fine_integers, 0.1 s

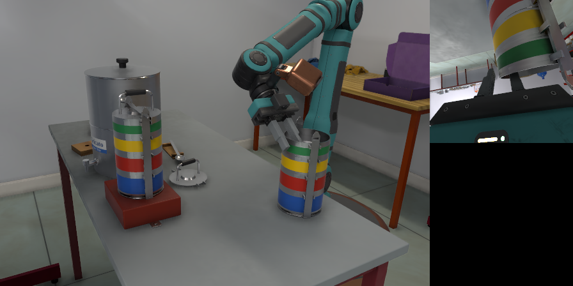R 497 241 181, 13 75 -64, -98 18 0, 30. Camera 1166 758 481, -61 -72 -34, -77 64 2
49734,24135,18072,-15267,18260,7102,2957

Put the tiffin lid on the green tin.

49829,24156,19261,-15255,18252,7089,2957
